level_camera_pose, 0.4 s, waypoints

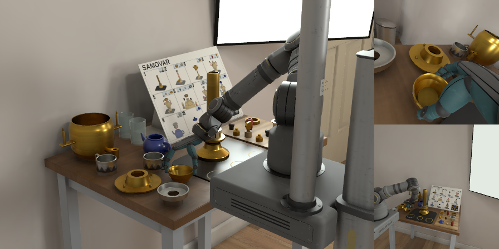R -22 697 1485, -7 94 -34, -98 0 18, 69, tips 12 0 104, 20 82 105, 6 82 105. Base. Camera 730, 0 35 94, 100 1 0
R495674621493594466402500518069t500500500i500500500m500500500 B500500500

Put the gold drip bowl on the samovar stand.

R500668624494594466401500517054t501516500i499489501m500492500
